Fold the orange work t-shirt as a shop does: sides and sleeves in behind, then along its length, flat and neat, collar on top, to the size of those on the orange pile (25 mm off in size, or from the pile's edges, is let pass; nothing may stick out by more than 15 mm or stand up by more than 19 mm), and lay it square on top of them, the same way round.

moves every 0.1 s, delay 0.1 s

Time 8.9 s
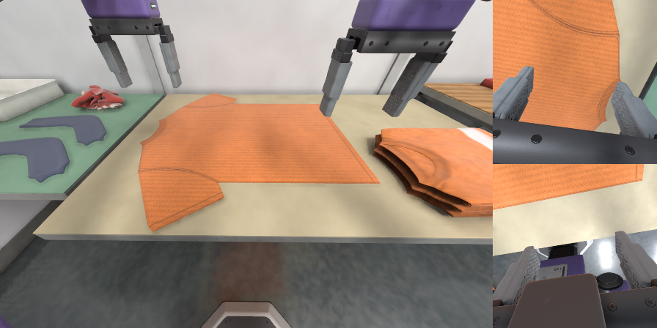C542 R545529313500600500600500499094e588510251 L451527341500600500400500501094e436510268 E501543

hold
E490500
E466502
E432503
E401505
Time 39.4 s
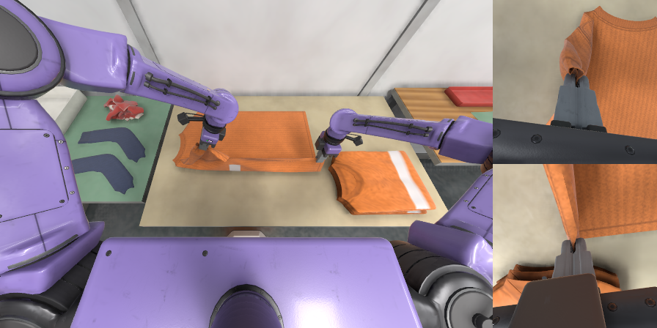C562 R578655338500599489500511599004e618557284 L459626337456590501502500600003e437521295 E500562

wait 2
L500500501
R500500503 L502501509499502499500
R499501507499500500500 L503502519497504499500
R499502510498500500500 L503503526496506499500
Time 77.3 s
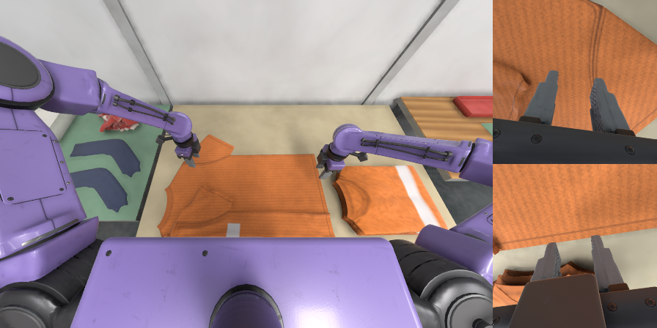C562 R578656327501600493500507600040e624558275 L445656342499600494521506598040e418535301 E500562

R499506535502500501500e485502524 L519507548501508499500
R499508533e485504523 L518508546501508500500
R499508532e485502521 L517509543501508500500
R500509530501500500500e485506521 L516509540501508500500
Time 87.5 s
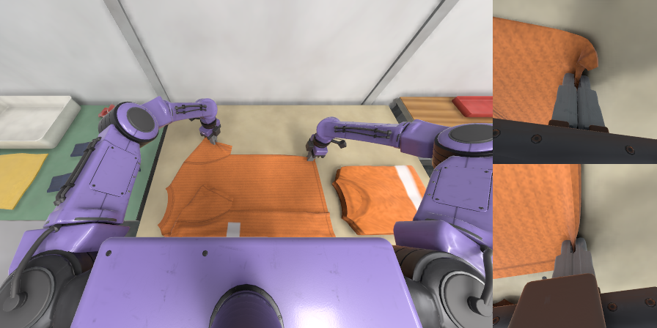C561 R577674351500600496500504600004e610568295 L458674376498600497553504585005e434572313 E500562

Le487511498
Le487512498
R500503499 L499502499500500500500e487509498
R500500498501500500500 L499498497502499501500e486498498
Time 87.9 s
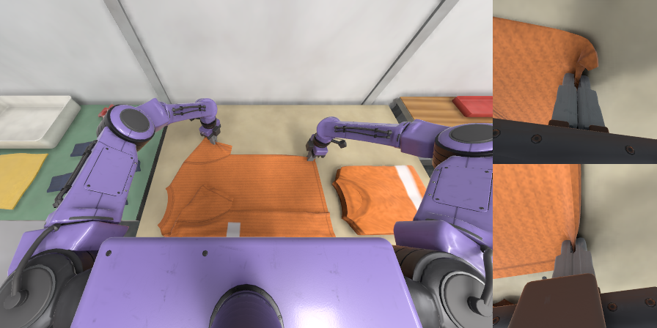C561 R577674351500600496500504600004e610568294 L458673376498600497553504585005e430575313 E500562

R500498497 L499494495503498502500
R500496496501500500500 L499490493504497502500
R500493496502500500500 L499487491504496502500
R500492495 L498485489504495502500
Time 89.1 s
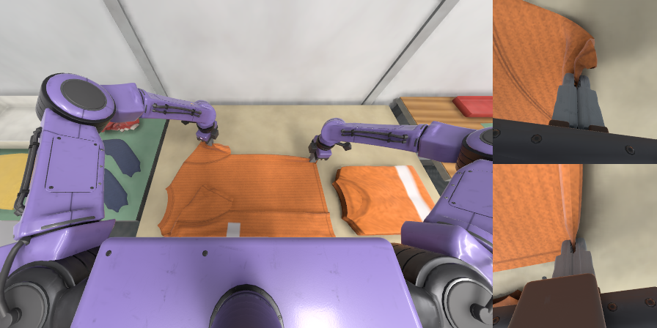C562 R577667345500600503500497600004e616562287 L456661365490599511539494592005e422550309 E500562

R501493489 L497486476505493502500
R501493488503500500500 L497487475504493502495
R501494487503500500500e511500486 L496488474504492502500e504475490
R500494487503500500500 L496489473503492502500
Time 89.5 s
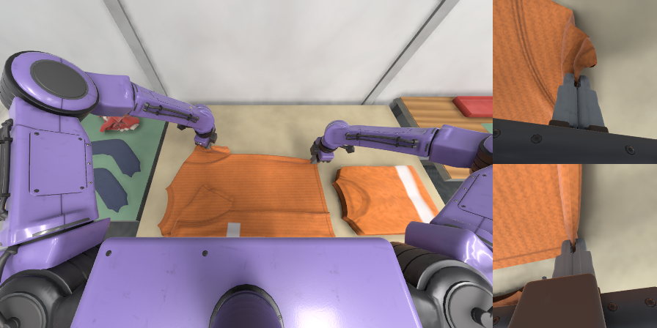C562 R577665341500600505500495600004e619561283 L455656357487598516531489594003e424540305 E500562

R500495487503500500500 L497490472503492502500
R500496487503500500500 L497491471503492501500
R500496486503500500500 L497493469503491501500
R500497486503500500500 L497495469503491500500
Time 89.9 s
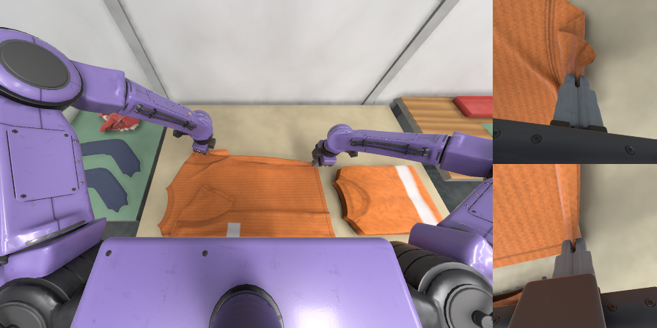C562 R577663337500600509500491600004e622561278 L454653347484597518523485596003e427532302 E500562

R500497486503500500500 L497496468502491500500
R500498486503500500500 L497497468502491500500
R500499485503500500500 L498498468501491500500e512485491
R500500485503500500500 L498500469501491499500e511488491
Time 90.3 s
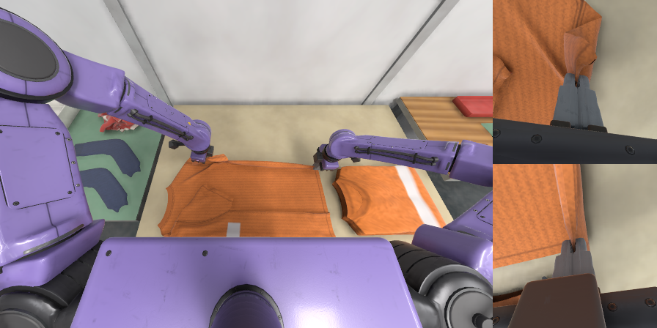C562 R577662332500599512500488599004e625562273 L453652337482596520513482598003e432525298 E500562

R500500486503500500500 L499501469501491499500e511489492
R500501486503500500500 L499502469501490498500
R500502486503500500500 L500503469500490498500
R500502486504500500500 L500505470500490498500
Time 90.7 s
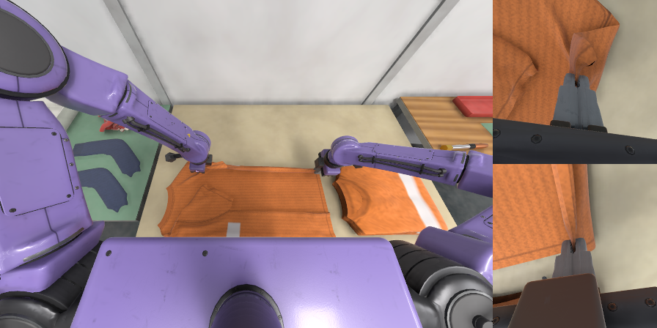C562 R577662327500599516500484599004e628563268 L453652326481596519502481598003e436522295 E500562

R500503487 L500506471500491498500
R500503487503500500500 L501506471499491497500
R500503488503500500500 L501507472499491496500
R500503488503500500500 L502508473499491496500e505501501
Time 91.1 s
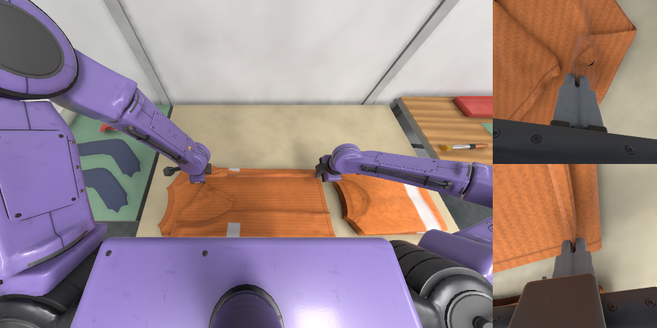C562 R577663323500598519500481598004e630565263 L453654317482597517491481598003e441520294 E500562

R500504488503500499500 L502509474498491496500
R499504489503500500500 L503509476498491496500
R499504490503500500500 L503509477498491496500
R500504491503500500500 L503509478498491495500
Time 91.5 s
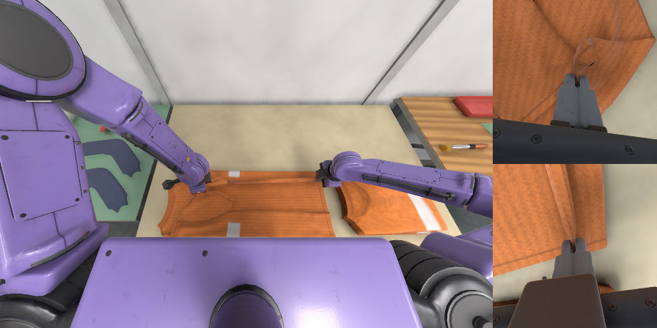C562 R577664319500597523500477597004e631568259 L454657308485598513480484597003e441522295 E500562

R500504491503500500500 L503509479498491495500
R500504491503500500500 L502509481498492495500
R500504492503500500500 L502509482498492495500
R500504493 L503508484498492495500
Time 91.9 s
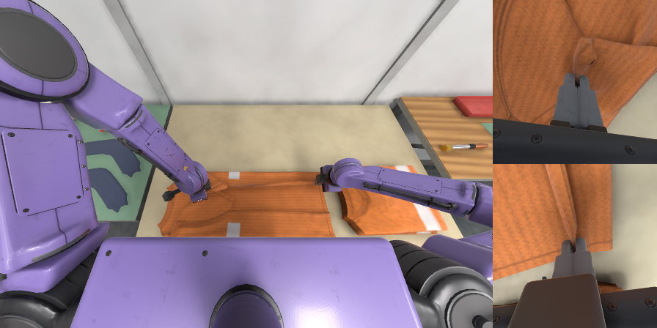C562 R577666316500597526500474597004e632570255 L454660301489599510470487594003e437525298 E500562

R500504493502500500500 L503508484498493495500
R500504494502500500500 L503507486498493495500
R500504494502500500500 L503507487497494495500
R500503495502500500500 L502507489497494496500
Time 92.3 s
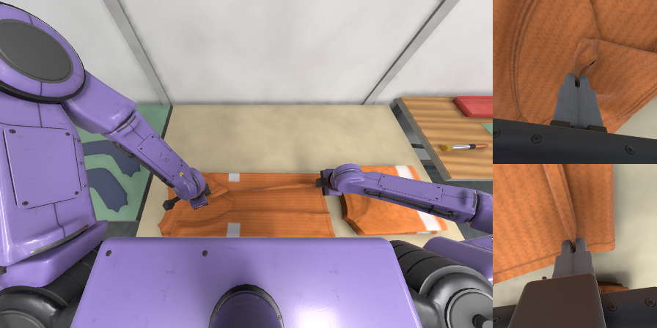C562 R577667314500596528500472596004e633571252 L455662296494600507461491592003e431529300 E500562

R500503495502500500500 L502506489498494496500
R500502496502500500500 L502505491498494496500
R500502497502500500500 L502504492498495496500
hold
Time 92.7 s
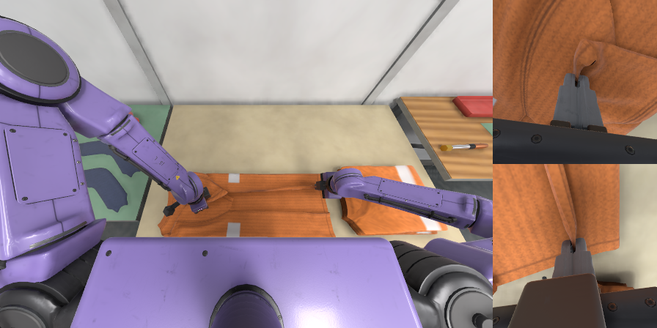C562 R577668312500595530500470595004e633572250 L456664293499600504455496589003e426532302 E500562

hold
hold
hold
hold
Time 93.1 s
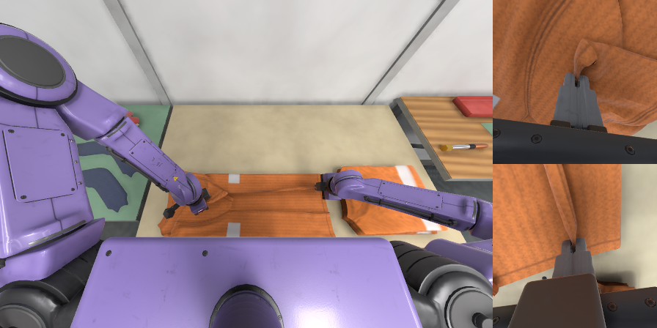C562 R577668312500595530500470595004e633572250 L456665292500600503453497588003e425533302 E500562

hold
R500500499 L500501498
R500501499 L501503496
R500501498 L502504494
R500502498 L502504493499499500500
R500502497 L502504492
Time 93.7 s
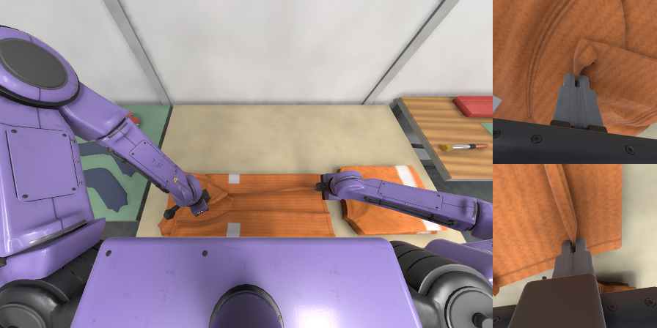C562 R577669311500595530500470595004e633573250 L457666291500600503453497588003e424535303 E500562

R500502497 L502505490499498500500
R500502497 L502505490499498500500
R500502497 L501505490
L502504491498499500500
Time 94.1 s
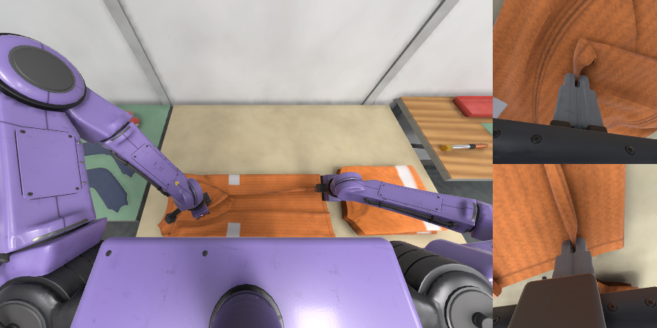C562 R577669310500595530500470595004e633573249 L457667288500600502452498587003e424538304 E500562

R500501498 L502504491
R500501498 L502503492498499500500
R500501498 L502503493
hold
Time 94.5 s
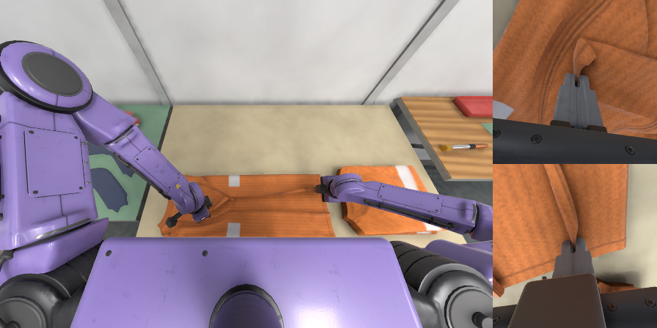C562 R577670310500595530500470595004e633573249 L458669285500600500451500587003e424540305 E500562

L500501497500499500500
hold
R500500500
hold
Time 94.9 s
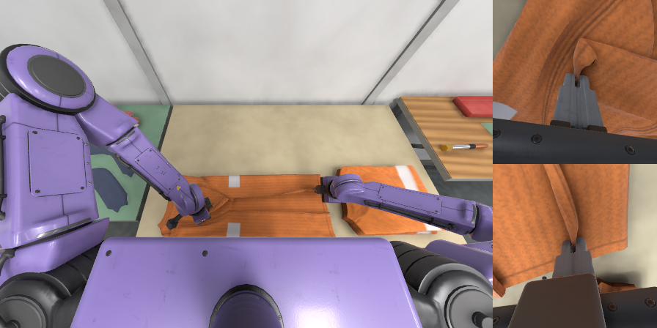C562 R577670309500595530500470595004e633573249 L458669284500600500450500587003e424541306 E500562

hold
R500500498498500500514 L501500498499500499514
R500500496496500500519 L502500497498500499520
R500500494494500500500 L503501495497500498500
R499501492493500500509 L504501494496500497509
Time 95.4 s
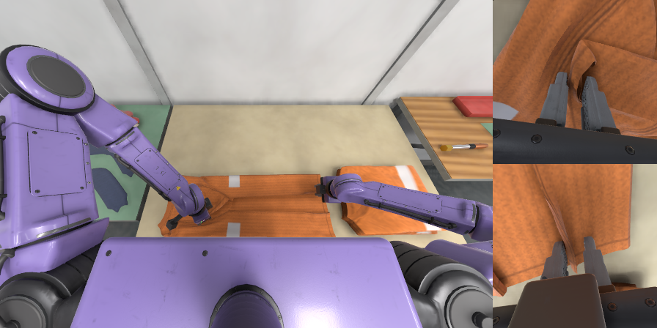C562 R577670309500596528500472596023e633573249 L459669283501600499450501587023e424541306 E500562

R499501490492500500500 L505501492495500497500
R500501489491500500508 L505501490495500497508
R500501487491500500500 L506500489494500497500
R500502486491500500500 L507500488493500496500
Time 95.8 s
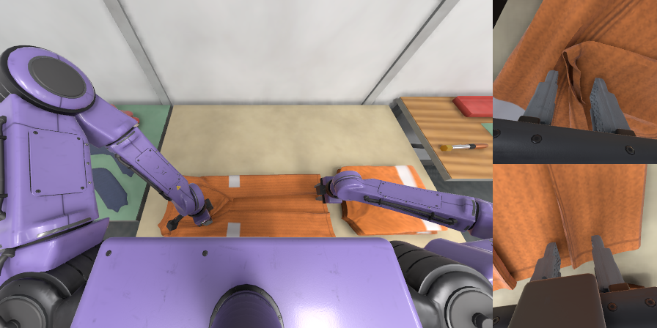C562 R577670305500598519500481598040e633572251 L460669280504600493451508587040e423541306 E500562

R500502485491500500500 L507500487492500496500
R500501484491500500500 L508500486492500495500
R500501484491500500500 L508499485491500495500
R500500484492500500500 L508497486490500494500e517492500
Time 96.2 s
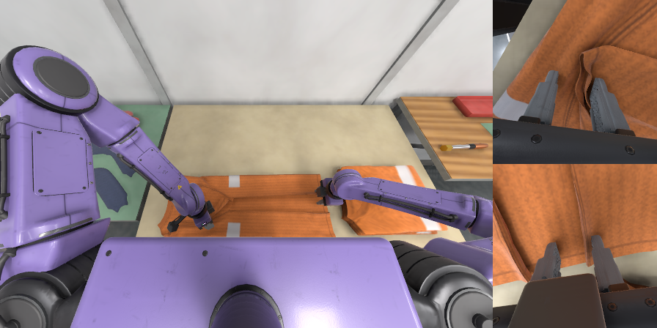C562 R577671300500600509500491600040e633572251 L463669276509598485451518585040e425541306 E500562

R500496484493500500500 L506493488490500495500e535481496
R500491485494500500500 L505488493492500495500e554470489
R500484488494500500500 L501480500494500496500e579459475
R500477492494500500500 L496474507e584456463
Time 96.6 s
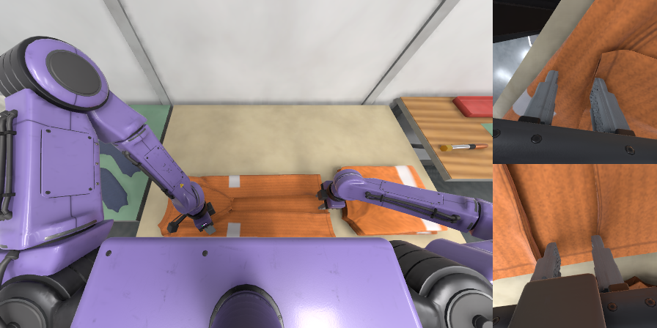C562 R577669295500600501500499600040e634573247 L465667272515596474453530583040e441533303 E500562

R501470497495500500500 L490471516499500500500e565459459
R500467500496500500500 L485471525502499502500e536466462
R499467504 L479473533505500503500e514471468
R498470506 L475477539508500505500e503476474
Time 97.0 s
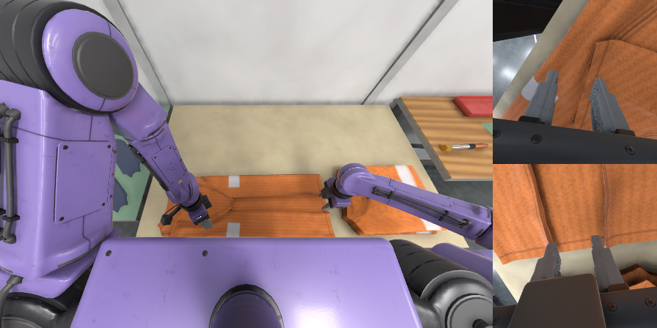C562 R577660294499600495500505600040e633576241 L461657279515596474452530583040e456520290 E500562

R499476507 L475483541510500506500e500482480
R500482507 L478488539511500506500
R501489505 L485493527508500505500
L492496514505500503500
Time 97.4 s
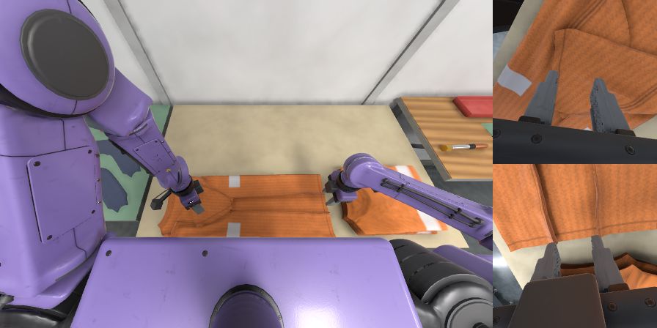C562 R577652296500600495500505600040e634576240 L454651292509598485451517585040e457515285 E500562

hold
hold
L500500500
hold
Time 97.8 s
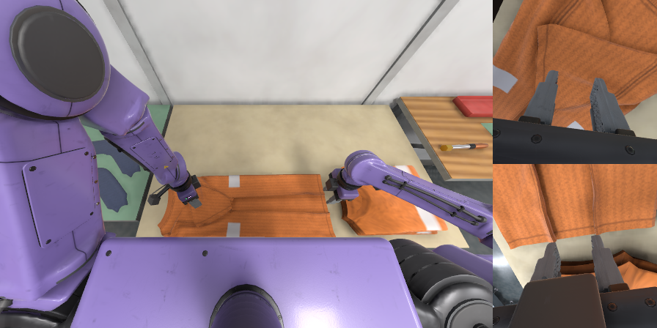C562 R577651297500600495500505600040e634576241 L453651294507599488451514586040e457514284 E500562

hold
Le492499503
Le487498504
hold
hold
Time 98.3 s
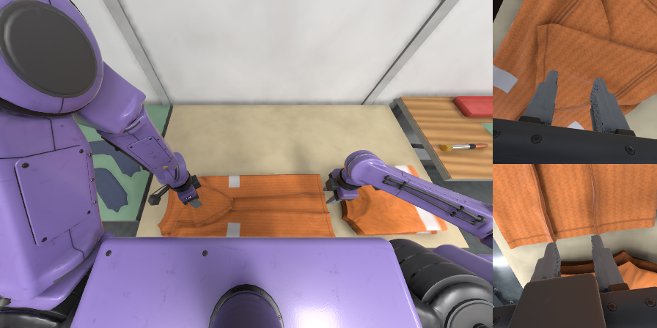C562 R577651297500600495500505600040e634576241 L453651294507599488451514586040e454514285 E500562

hold
hold
R500500501
L500500500
